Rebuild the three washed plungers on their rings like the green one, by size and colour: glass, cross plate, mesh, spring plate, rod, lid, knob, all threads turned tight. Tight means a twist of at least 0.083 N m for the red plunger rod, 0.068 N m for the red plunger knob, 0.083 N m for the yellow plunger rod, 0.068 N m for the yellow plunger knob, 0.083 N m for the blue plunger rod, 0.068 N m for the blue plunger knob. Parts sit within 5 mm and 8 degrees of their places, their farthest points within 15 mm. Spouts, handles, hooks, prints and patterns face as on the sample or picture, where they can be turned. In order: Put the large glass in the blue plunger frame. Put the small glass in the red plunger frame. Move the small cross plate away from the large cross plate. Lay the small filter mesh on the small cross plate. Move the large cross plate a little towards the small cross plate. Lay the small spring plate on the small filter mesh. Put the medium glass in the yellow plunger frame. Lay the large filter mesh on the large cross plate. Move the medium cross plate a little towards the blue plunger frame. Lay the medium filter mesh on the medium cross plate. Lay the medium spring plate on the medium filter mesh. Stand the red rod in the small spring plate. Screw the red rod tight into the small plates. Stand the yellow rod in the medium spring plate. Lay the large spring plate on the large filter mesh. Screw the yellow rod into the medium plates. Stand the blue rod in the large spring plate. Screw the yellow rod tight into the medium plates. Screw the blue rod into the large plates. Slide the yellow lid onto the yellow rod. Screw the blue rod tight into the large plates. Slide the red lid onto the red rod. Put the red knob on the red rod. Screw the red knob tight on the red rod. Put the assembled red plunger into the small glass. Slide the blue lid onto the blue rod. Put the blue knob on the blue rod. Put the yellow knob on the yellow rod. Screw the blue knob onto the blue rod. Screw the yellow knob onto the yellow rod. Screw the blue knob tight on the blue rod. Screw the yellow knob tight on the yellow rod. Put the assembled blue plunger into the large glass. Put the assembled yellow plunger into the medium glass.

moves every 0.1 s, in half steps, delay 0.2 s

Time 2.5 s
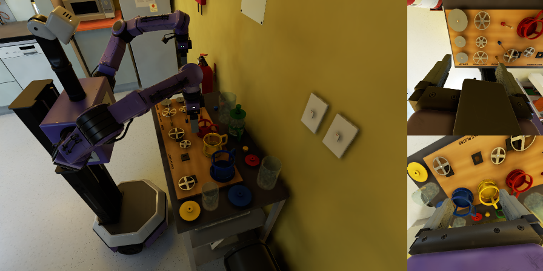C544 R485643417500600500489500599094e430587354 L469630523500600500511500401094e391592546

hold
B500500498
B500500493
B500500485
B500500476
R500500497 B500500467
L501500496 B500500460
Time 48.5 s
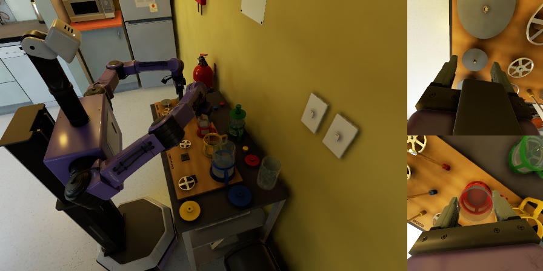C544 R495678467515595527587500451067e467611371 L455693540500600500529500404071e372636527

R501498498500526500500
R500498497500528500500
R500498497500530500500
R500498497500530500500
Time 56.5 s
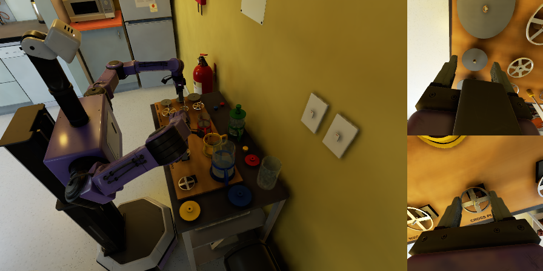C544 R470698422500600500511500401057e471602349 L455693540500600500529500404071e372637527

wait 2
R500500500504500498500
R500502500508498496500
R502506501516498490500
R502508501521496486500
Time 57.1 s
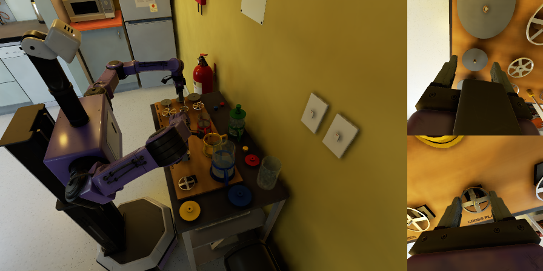C544 R470698421500600501512501401057e471602348 L455693540500600500529500404071e372637527

R502508501521496486500
R502506501519496489500
R500506500512498494500
R500506500
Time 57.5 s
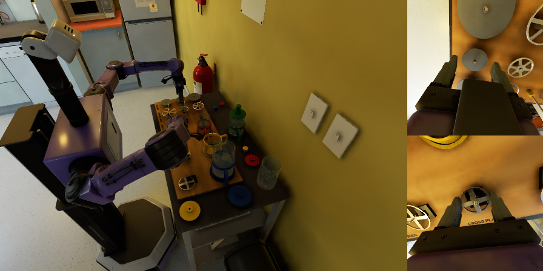C544 R470699421506599511514510401057e471601344 L455693540500600500529500404071e372637527

R497504495
R496504492
R496504492495500503500
R498506496491500505500
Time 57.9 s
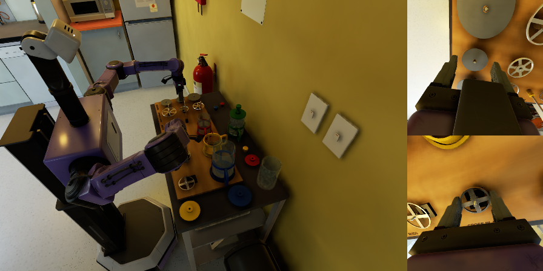C544 R470700421508598516515515402057e472601342 L455693540500600500529500404071e372637527

R498506499483500509500
R500508500478500511500
R500508500478500511500
R500506500481500511500
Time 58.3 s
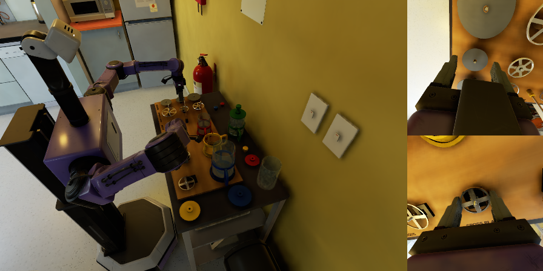C544 R470701421506599512515511402057e472602343 L455693540500600500529500404071e372637527

R500504500
hold
hold
hold
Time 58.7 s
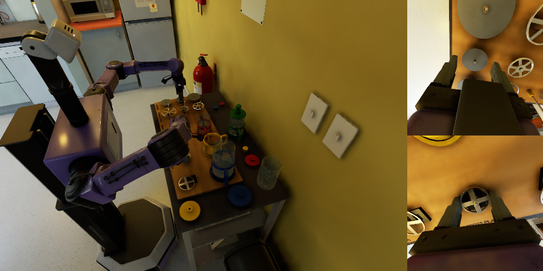C544 R470702421500600501515501401057e472604348 L455693540500600500529500404071e372637527

R500500500500500500510 L498510499
L498522499
L498530499
L499530502
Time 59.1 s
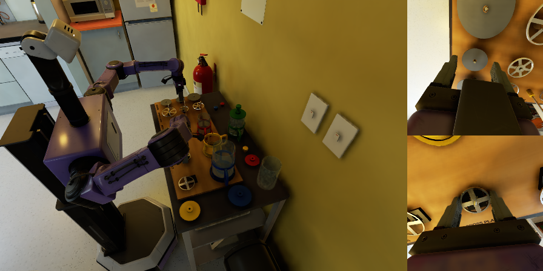C544 R470702421500600500515500401067e472604349 L455693540500600500529500404071e372637527

L500520500
R500498500 L500512500500500500486
R500486500
R503468500
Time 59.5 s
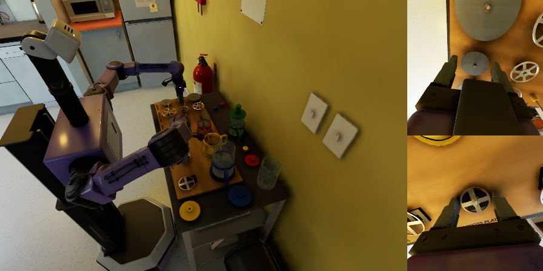C544 R470702421500600500515500401067e472604349 L455698540500600500529500404071e372637527

R512436494500498497500
R523408490500496497527
R539386483501492496500
R553376478502490494500
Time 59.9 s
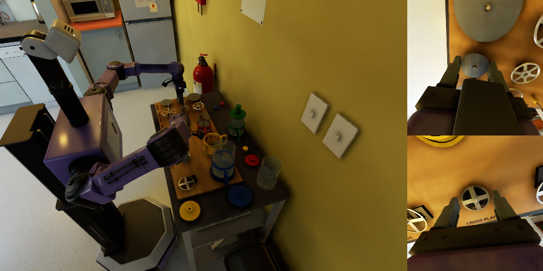C544 R470698421500600500515500401067e471602347 L455698540500600500529500404057e372637527

R564374474501488493500
R568374472502486491500
R572378471500484490500e467458461
R578382470503484490500e469464462
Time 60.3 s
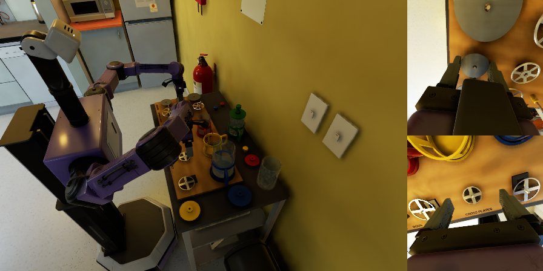C544 R478680418503600501520501402094e468595339 L455698540500600500529500404057e372637527

R593398464502482488500
R608418458503478487500
R623446452504476485500
R632468450505474484500
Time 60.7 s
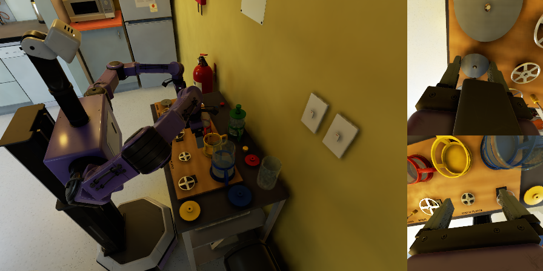C544 R490661413509600503528501404094e463589332 L455698540500600500529500404057e372637527

R638486446507472482500
R638494446507472482500
R638498446509472482500
R638502446508472483500
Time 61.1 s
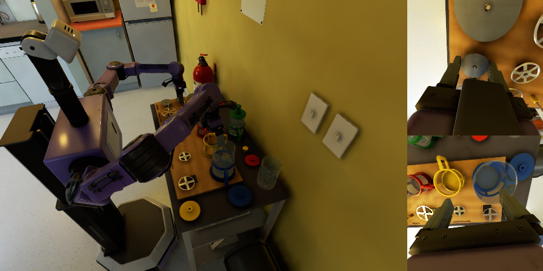C544 R510654406516598508541500409094e464591327 L455698540500600500529500404057e372637527

R638510449511472483500
R636518448511472483500
R635530449511472483500
R631538451511474483500
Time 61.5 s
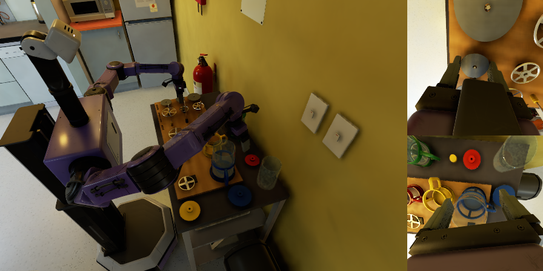C544 R532653398522596515555501417094e468597324 L455698540500600500529500404057e372637527

R624546453511476486500
R612552459510478487500
R586548469507482491500
R559542481506488492500
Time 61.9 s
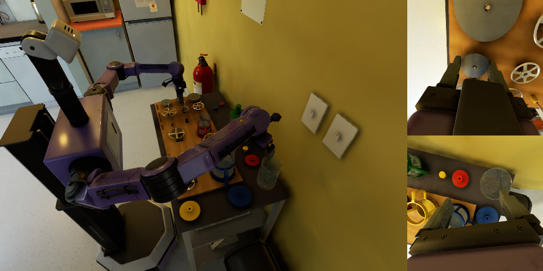C544 R553659390527593525567500426094e473606324 L455698540500600500529500404057e372637527

R530526491
hold
hold
hold
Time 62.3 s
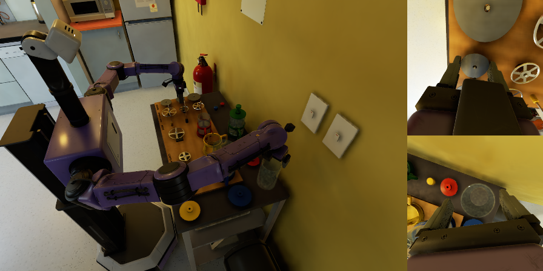C544 R565666386528591531573500432094e477615327 L455698540500600500529500404057e372637527

hold
L500486500
L498470496
L495444478
L492426453
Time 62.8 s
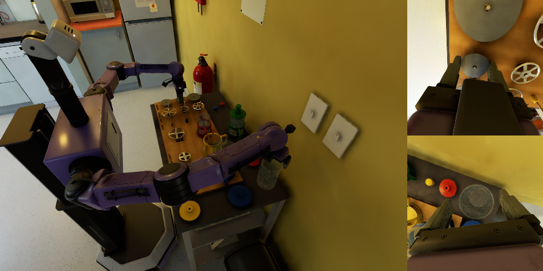C544 R565666386529591531573500432094e477615327 L455698540500600500529500404057e372637527

L488414422
L486410399
L485412384
L486414376
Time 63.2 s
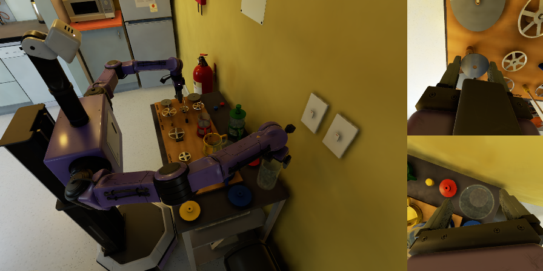C544 R565666386529591531573500432094e477615327 L454688534500600500529500404057e370636527

L489416373
L493418371e530486501
L497418369
L498422368
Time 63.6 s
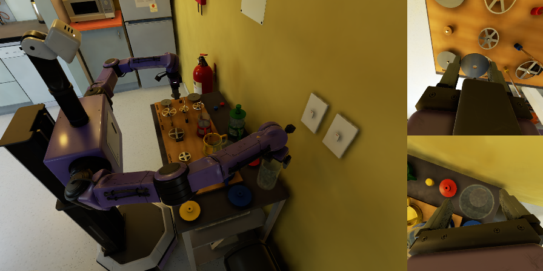C544 R565666386529591531573500432094e477615327 L452674515501600500529500404057e370633527

L502434363
L505450358
L510476352
L513502352e590472477
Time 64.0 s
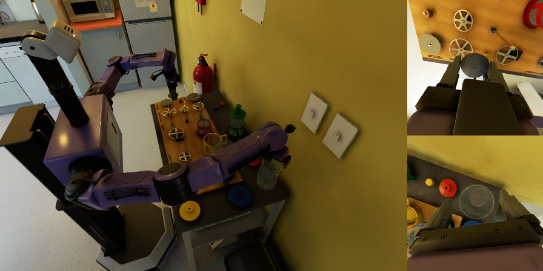C544 R565666386529591531573500432094e477615327 L452662495500600500529500404057e378629527

L518532356e596488472
L521554361e600502467
L524570368e604514460
L527578370
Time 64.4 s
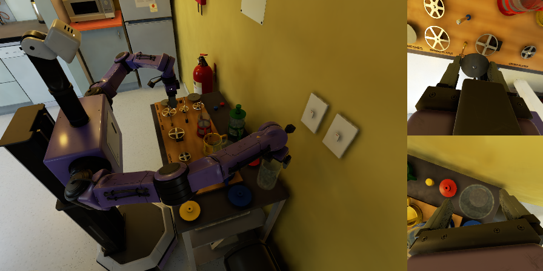C544 R565666386529591531573500432094e477615327 L455660472500600501529501404057e392624524

L527582373498500499500
L531584374e604528437
L536586375e603536429
L539586378e598542422
